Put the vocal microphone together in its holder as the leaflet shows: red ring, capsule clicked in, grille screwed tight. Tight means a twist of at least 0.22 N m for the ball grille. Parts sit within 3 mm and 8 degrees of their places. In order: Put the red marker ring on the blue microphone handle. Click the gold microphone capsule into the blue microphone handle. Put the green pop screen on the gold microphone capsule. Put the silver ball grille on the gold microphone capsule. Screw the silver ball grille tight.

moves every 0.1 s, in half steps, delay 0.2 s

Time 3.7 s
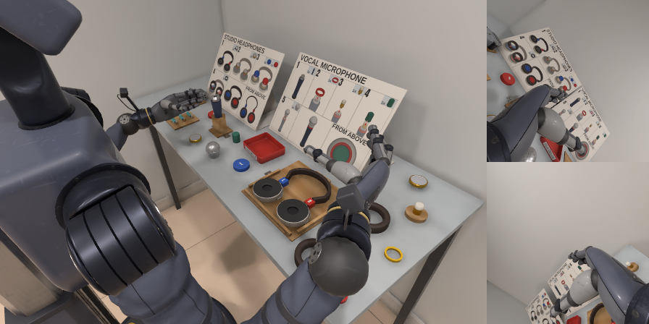C539 R533580357476490597597492523096t515488623i521606624m504606625r487607622l472604602e476655298 L444612472595484472471498404096t515512623i521394624m504394625r487393622l472396602e345648403

hold
Rm500498500
Ri498500500m500481499r500489501l500498501
Ri496500500m500456485r500458494l502476507
Ri495500500m502446462r502437467l506446496
Rm502460457r503451448l507440468
Ri498500500m502484470l505463455
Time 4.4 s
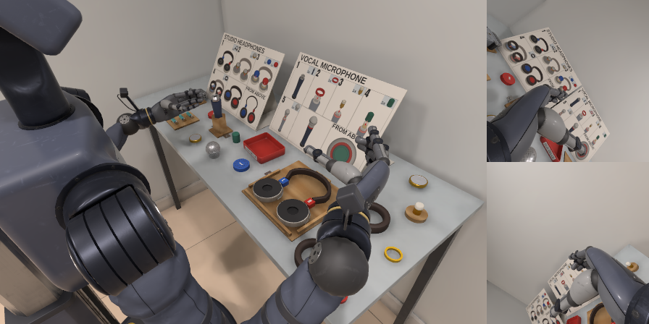C539 R533580357476490597597492523085t515488623i518605624m504571616r487575619l473588608e476655298 L444612472595484472471498404096t515512623i521394624m504394625r487393622l472396602e345648403

Rl501490466
Rm500499494l500500486
Rm500500496r500500498l500502495
Rr500501496l500501497 B497500495
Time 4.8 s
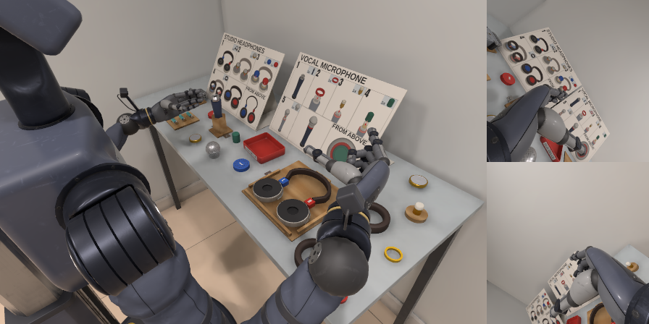C539 R533580357476490597597492523072t515488623i515605624m506544578r490540571l479538564e476655298 L444612472595484472471498404096t515512623i521394624m504394625r487393622l472396602e345648403

B489500482
Rr500500498 B479501465
R495498491r500500499 L497496494 B470501450
B464502441
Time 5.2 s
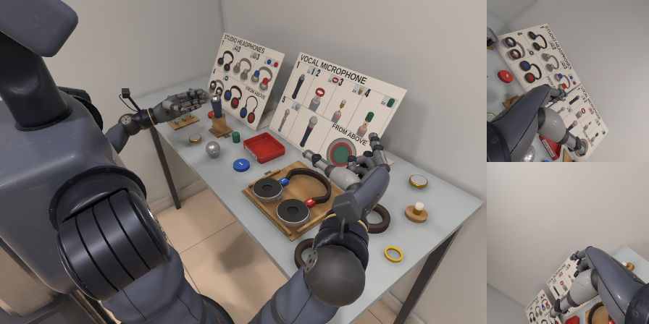C539 R531581352479490597598492520072t515488623i515606624m506544575r490540567l478539560e473655296 L446612470594484469468498405096t515512623i521394624m504394625r487393622l472396602e345648403

R497498497 B461502435
L500500500 B461502436
B465502442
B471502451
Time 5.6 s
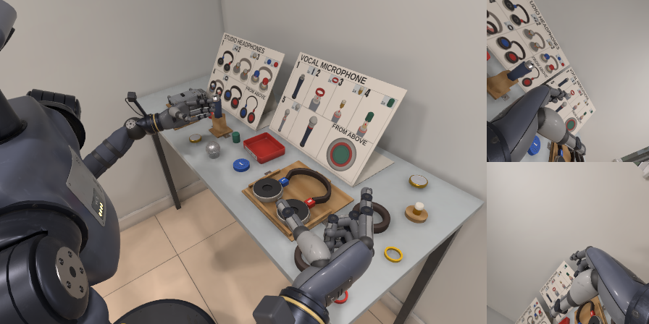C539 R516580319498490599600492502072t515488623i515606624m506544575r490540566l478539560e451655277 L454612451586484452451498413096t515512623i521394624m504394625r487393622l472396602e343648405

B479501467
R504502504 L503502503 B490500486
R504502507 L500504506
L503504506
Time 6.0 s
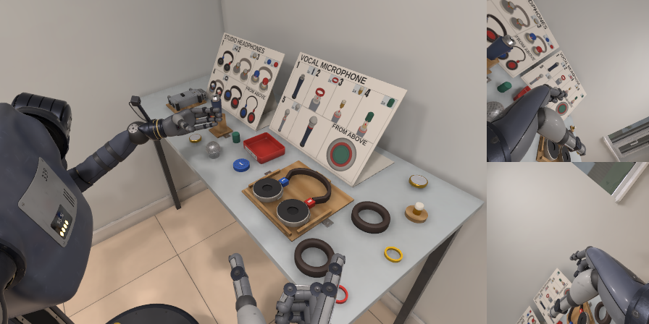C539 R502580299511490599599492488072t515488623i515606624m506544575r490540566l478539560e429655264 L458611438579484441440498420096t515512623i521394624m504394625r487393622l472396602e342648407

hold
hold
hold
hold
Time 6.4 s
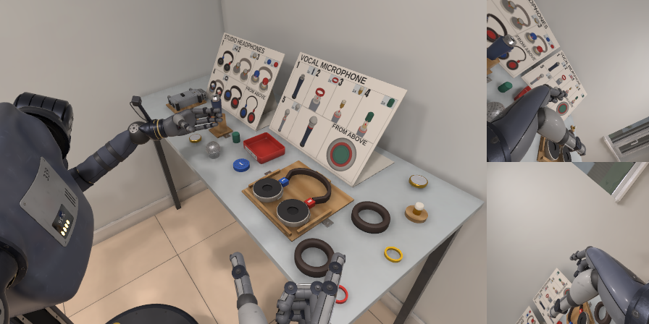C539 R502581300511490599599492489072t515488623i515606624m506544575r490540566l478539560e428655264 L458612439579484441440498420096t515512623i521394624m504394625r487393622l472396602e342648407

hold
hold
hold
R510518505490498501500t500505501i500495501
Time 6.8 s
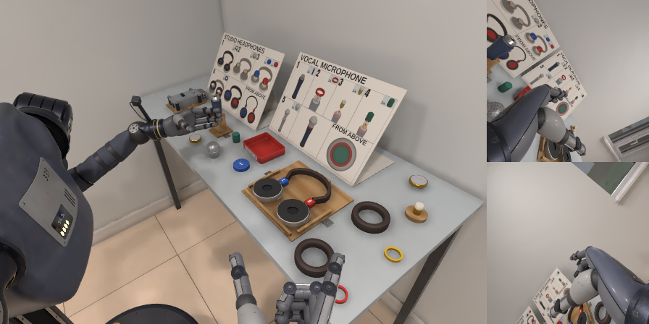C539 R502581300511490599599492489072t515488623i515606624m506544575r490540566l478539560e428655264 L458612439579484441440498420096t515512623i521394624m504394625r487393622l472396602e342648407

R522538513480498502500t500512501i500489501
R532554517473498503500t500513501i500488501
R534564520467496502500t500511498i500486493
R537568523463494504500t500510492i500487486e514488474
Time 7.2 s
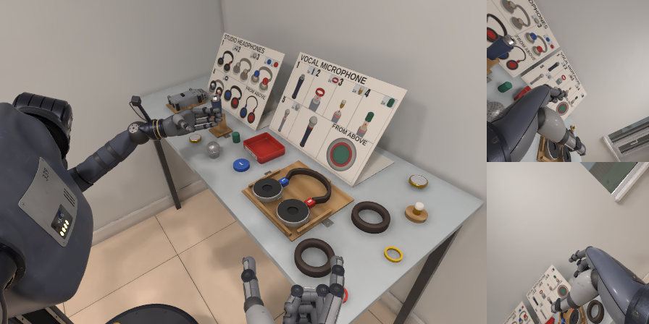C539 R506588302509503600599492491056t515499624i515595625m506544575r490540566l478539560e429654261 L458612439579484441440498420096t515512623i521394624m504394625r487393622l472396602e342648407

R540570523463496504500t500512485i500493491e520488477
R540570523463496504500t500508488i500497492e522488477
R538570522463496504500t500504492i500498496e525486480
R538568522462496502500t499503500i500495497m500500499r500500499l501500499e528484483
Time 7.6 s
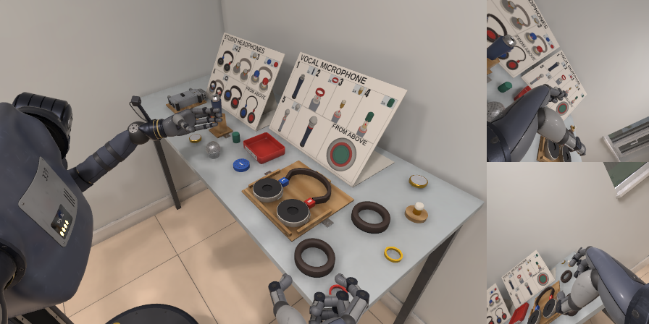C539 R514603307506527596600492497036t516512613i515582614m506544575r490540566l478539560e432652257 L458612439579484441440498420096t515512623i521394624m504394625r487393622l472396602e342648407

R538568525462496502500t500500499i500500499r499500500l501500500e529484487
R540570526463496504500r499500500e532484490
R540570526464496502500r500500501e534484496
R538570525464496502500m500500501r501500500e534486502
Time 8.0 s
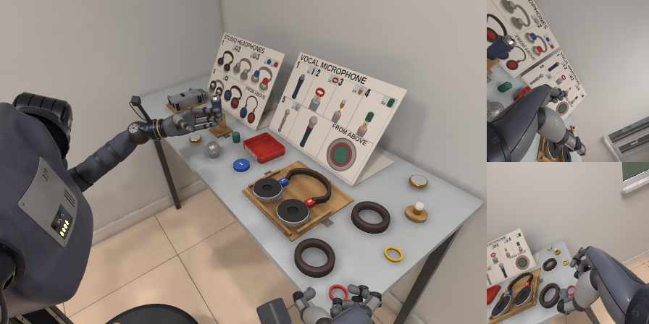C539 R522619312501553585600494502032t515515610i516579610m506544574r490540566l479539560e438649253 L458612438579484441440498420096t515512623i521394624m504394625r487393622l472396602e342648407

R537568526463496504500e536486508
R537566526464496502500e538486512
R534562523466496501500e535488515
R525546518474498501500
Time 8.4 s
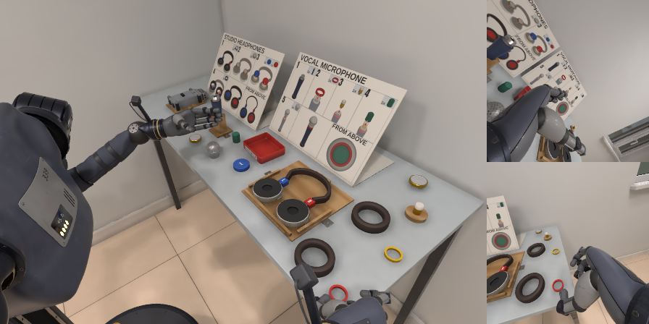C539 R531636317497574567600498508033t516514609i516580610m506544575r491540566l479539560e446646253 L458612438579484441440498420096t515512623i521394624m504394625r487393622l472396602e342648407

R515528511484500501500
R507514505
hold
hold
